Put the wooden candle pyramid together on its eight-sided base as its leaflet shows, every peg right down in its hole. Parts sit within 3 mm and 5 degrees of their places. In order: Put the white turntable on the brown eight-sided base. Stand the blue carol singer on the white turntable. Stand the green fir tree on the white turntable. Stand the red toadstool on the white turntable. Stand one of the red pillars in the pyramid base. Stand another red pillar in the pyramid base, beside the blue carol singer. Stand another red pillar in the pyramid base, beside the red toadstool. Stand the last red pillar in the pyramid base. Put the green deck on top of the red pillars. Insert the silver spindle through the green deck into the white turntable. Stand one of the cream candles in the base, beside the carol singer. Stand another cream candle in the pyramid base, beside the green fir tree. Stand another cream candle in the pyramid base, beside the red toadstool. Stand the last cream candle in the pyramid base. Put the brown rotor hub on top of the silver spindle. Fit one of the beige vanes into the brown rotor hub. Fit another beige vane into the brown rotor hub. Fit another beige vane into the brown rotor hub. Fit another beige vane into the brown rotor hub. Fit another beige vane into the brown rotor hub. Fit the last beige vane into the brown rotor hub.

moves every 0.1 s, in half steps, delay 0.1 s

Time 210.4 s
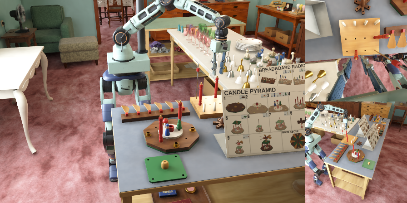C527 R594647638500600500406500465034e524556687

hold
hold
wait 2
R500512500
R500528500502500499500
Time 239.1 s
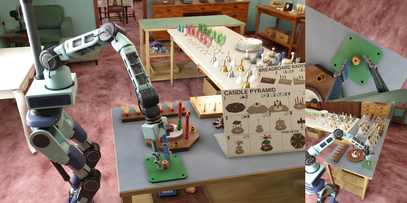C527 R511688485521597485442500418049e456574558

hold
hold
R500500500500500500471
hold
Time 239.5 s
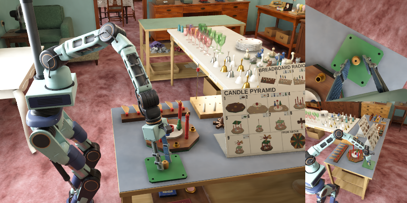C527 R511688485521597485442500418049e457574558

hold
hold
hold
hold
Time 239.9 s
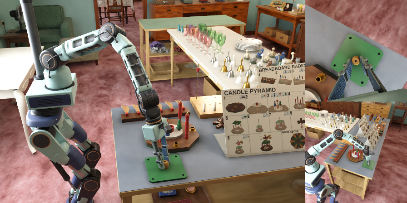C527 R511688485521597485442500418029e457574558

hold
R502496499
R502488499
R499472498
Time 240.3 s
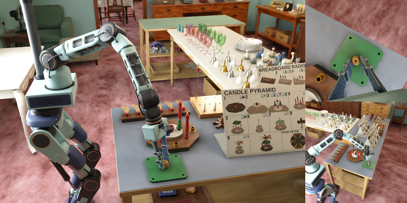C527 R511688485521597485442500418029e457574558

R500456500e496480515
R500436500
R501422502
R502406504
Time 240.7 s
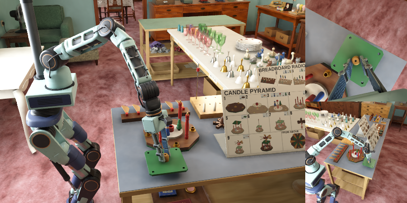C527 R511677485522597485442500418029e455570560

R502400510
R504400524
R506404539e482454543
R511416559e483458556
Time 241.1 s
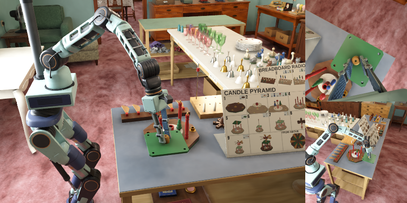C527 R512655489522597485442500418029e451559565

R513432575
R514452586
R515464594
R516476600
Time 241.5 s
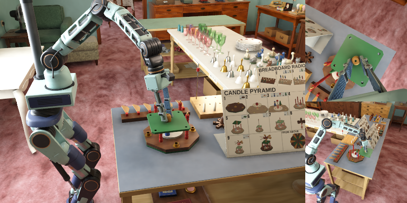C527 R514642503522596485442500418029e446549579

R516484605
R515492603e483486566
R516496600
R514502592501498502500
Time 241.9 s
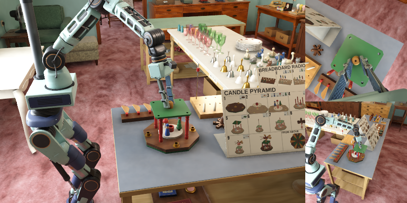C527 R517639528522597485442500418029e441544593

R512510578
R509518555
R506522533
R502518514
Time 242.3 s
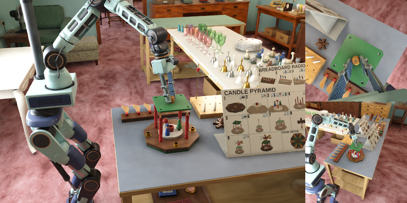C527 R520641543521597485443500418029e439544602

R500510504
hold
hold
hold
hold
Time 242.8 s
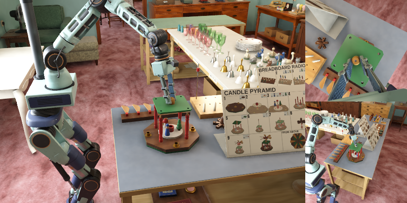C527 R520644544521597486443500418029e440544603

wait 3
R500502500499500498500
R498506501
R498508501
R497510499
R497512499500498500500
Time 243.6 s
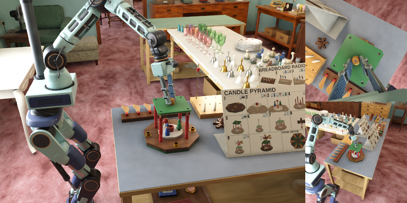C527 R520645544522596485443500418029e440544603

R497512499
R500510500
R500510500
R500510500
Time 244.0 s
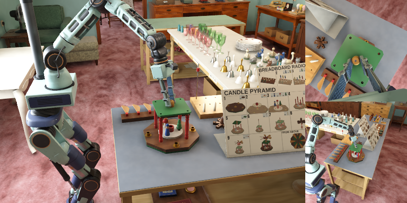C527 R520647544522596486444500417029e440545603

R501510497
R503508497
R502508499
R500508500
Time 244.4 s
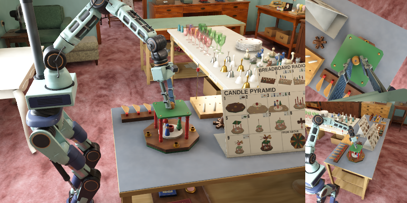C527 R520650544522597486444500417029e441546602

hold
hold
R500500500
hold
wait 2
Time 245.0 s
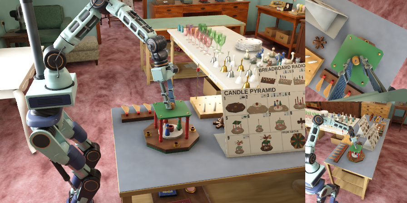C527 R520650544522596485444500417029e441546602

R502500499500500500519
hold
hold
hold
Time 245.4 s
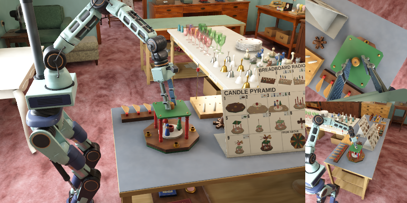C527 R520650543522596485444500417047e442546602

hold
R498494501
R498484501
R500470500
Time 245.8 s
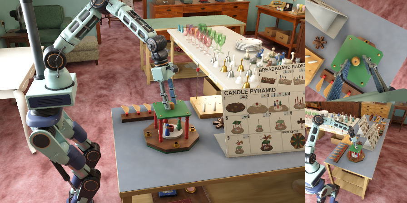C527 R520649544522596485444500417048e441546602

R502462505
R510456522
R521454543500498500486
R532458567499496498500
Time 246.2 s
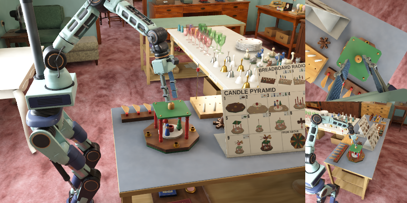C527 R521640547522596485444501417048e439543603

R540466585499494498500
R545472592499492498500
R546476595499488498500e501514537
R546478595499484498500e502516534
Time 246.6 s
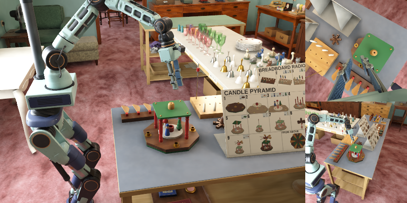C527 R530633565524596486448501414034e436543610

R546480595498480496500
R546482594498476496500
R546480595498474495500
R545480596498470495500
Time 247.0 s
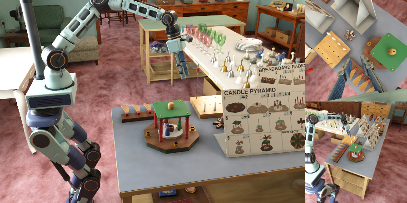C527 R540628586528595488463500407034e437547617

R545480598499468494500
R546480595501466493500
R546480594500464491500
R547482597500462491500e517524510
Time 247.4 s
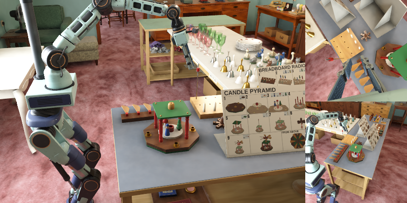C527 R550624608535594495487500401034e439550619

R546486595501464493500
R542498586499470494500
R535508574502476495500
R525518552502484495500
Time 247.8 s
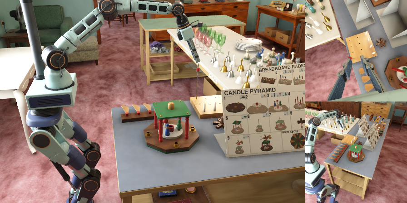C527 R559622628539592503511499401034e444557621

R515522528501492497500
R506514513501496497500
R503506503
R500502500
